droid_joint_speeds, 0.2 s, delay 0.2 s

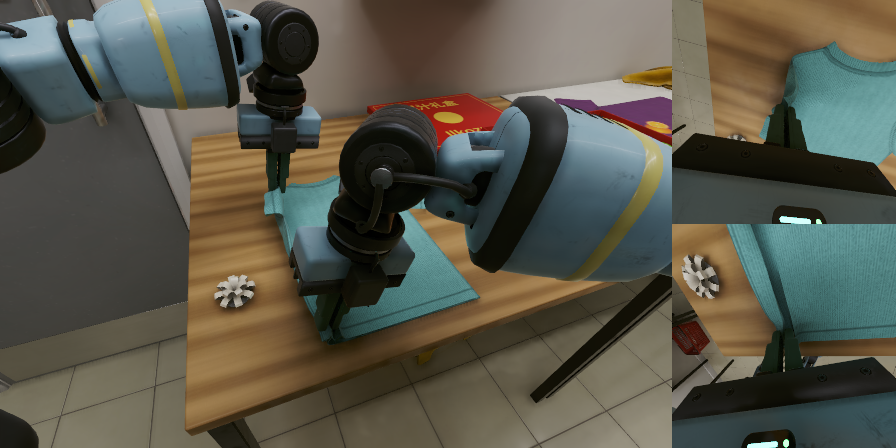R joints 128 6 -86 95 -76 82 -127, 414 93 31, -16 22 -96, 56 -78 -27, 5. L joints 142 31 -103 74 104 -100 77, 598 242 69, -10 12 -99, 58 -80 -16, 3. Torso joints 303. Base. Head 17 41. Camera 226 25 351, 72 22 -66, 30 -95 0

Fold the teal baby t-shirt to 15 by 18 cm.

[-0.12, 0.14, 0.08, 0.01, 0.07, -0.07, -0.14, 0.94, -0.10, -0.38, -0.01, -0.49, -0.03, -0.11, -0.11, 0.99, 0.000, 0.000, 0.000, 0.00, 0.00, 0.00]
